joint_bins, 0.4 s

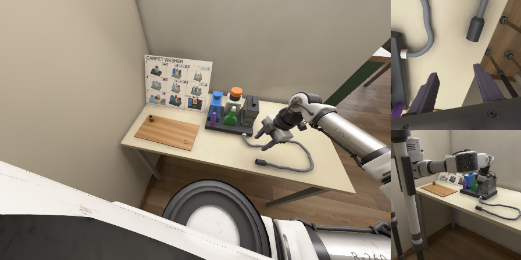R joints 85 102 -95 112 -66 82 86, 618 -172 885, -11 21 -97, -88 -47 0, 53. Torso joints 597. Base. Camera 241 21 1380, 58 17 -80, 28 -96 0

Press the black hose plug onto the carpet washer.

155 113 121 110 147 127 130 123 128 128 128 128
